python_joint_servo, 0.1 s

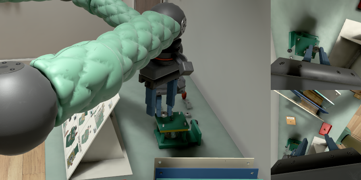R joints 100 37 -99 101 -83 85 113, 789 -112 312, 0 0 -100, -77 -64 0, 58. L joints 84 37 -96 92 84 -80 152, 842 160 133, 0 0 -100, -99 -11 0, 23. Torso joints 744. Camera 646 -1041 845, 8 88 -46, 100 -8 2
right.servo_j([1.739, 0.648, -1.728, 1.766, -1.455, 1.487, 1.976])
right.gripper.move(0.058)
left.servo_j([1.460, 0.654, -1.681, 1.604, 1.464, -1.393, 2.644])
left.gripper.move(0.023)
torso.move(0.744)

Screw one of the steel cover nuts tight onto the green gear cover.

right.servo_j([1.740, 0.648, -1.727, 1.767, -1.454, 1.488, 1.977])
left.servo_j([1.443, 0.650, -1.688, 1.596, 1.449, -1.371, 2.650])
left.gripper.move(0.015)
torso.move(0.743)
